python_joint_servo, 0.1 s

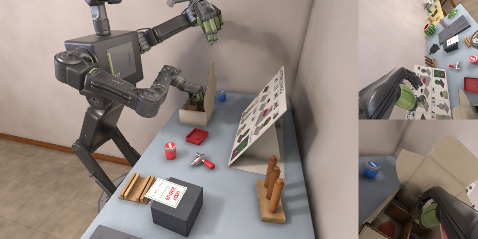R joints 66 -10 -94 100 12 -99 93, 393 186 77, 29 8 -95, 94 18 30, 13, tips 15 35 124, 24 63 126, 7 62 125, -10 40 66, -22 39 60. L joints 114 39 -75 102 90 -78 13, 480 88 405, 28 11 -95, -61 78 -9, 22, tips 15 -28 124, 24 -65 125, 6 -65 125, -10 -40 66, -21 -39 59. Torso joints 448. Base. Camera 778 -726 571, -42 75 -51, 89 46 -5
right.servo_j([1.154, -0.170, -1.646, 1.745, 0.214, -1.720, 1.625])
right.gripper.move(0.013)
right.move_thumb(0.015, 0.035, 0.124)
right.move_index(0.024, 0.063, 0.126)
right.move_middle(0.007, 0.062, 0.125)
right.move_ring(-0.010, 0.040, 0.066)
right.move_little(-0.022, 0.039, 0.060)
left.servo_j([1.997, 0.673, -1.302, 1.788, 1.572, -1.364, 0.219])
left.gripper.move(0.022)
left.move_thumb(0.015, -0.028, 0.124)
left.move_index(0.024, -0.065, 0.125)
left.move_middle(0.006, -0.065, 0.125)
left.move_ring(-0.010, -0.040, 0.066)
left.move_little(-0.021, -0.039, 0.059)
torso.move(0.448)
base.move(0.000, 0.000, 0.000)

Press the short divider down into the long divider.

right.servo_j([1.153, -0.170, -1.647, 1.746, 0.215, -1.723, 1.625])
right.gripper.move(0.020)
right.move_thumb(0.015, 0.028, 0.126)
right.move_index(0.023, 0.063, 0.126)
right.move_middle(0.007, 0.063, 0.125)
right.move_little(-0.021, 0.039, 0.059)
left.servo_j([1.997, 0.673, -1.302, 1.786, 1.573, -1.364, 0.217])
left.move_index(0.024, -0.066, 0.125)
left.move_little(-0.021, -0.040, 0.059)
